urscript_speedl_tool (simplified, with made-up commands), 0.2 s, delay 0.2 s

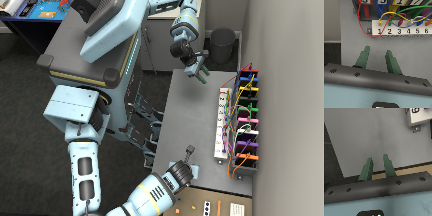R -43 931 217, 7 94 33, 98 -1 -20, 26. L 75 896 644, 52 83 -21, -42 3 -91, 40. Base. Camera 1025, -14 87 48, 99 16 0

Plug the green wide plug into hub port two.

right: speedl(in_tool([0.000, 0.000, 0.000, 0.00, 0.00, 0.00]), a=5)
right: rq_move(194)
left: speedl(in_tool([-0.049, -0.077, -0.032, -0.22, -0.05, 0.32]), a=5)
left: rq_move(161)
set_base([0.000, 0.000, 0.00])
